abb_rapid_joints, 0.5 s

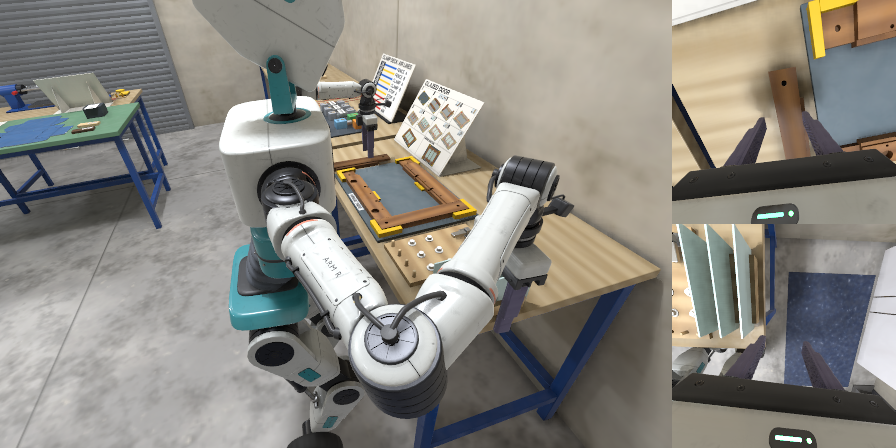R joints 88 78 -74 118 -84 102 41, 371 -366 134, 0 0 -100, -1 -100 0, 68. L joints 90 85 -96 80 -89 85 -4, 393 595 35, 0 0 -100, 2 -100 0, 68. Torso joints 336. Base. Camera 63 -720 629, 10 81 -58, 98 -18 -7
T_ROB_R: MoveAbsJ [88.1,77.8,-74.4,117.6,-84.0,102.2,40.7], vmax, fine, tool0;
T_ROB_R: g_MoveTo 67.7;
T_ROB_L: MoveAbsJ [90.0,84.9,-95.6,79.9,-89.2,84.5,-3.7], vmax, fine, tool0;
T_ROB_L: g_MoveTo 67.6;
Set_torso [335.8];
Set_base [0.0,0.0,0.0];

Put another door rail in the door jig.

T_ROB_R: MoveAbsJ [88.1,77.8,-74.4,117.5,-84.0,102.2,40.7], vmax, fine, tool0;
T_ROB_L: MoveAbsJ [89.2,96.0,-94.4,95.1,-90.5,84.8,1.9], vmax, fine, tool0;
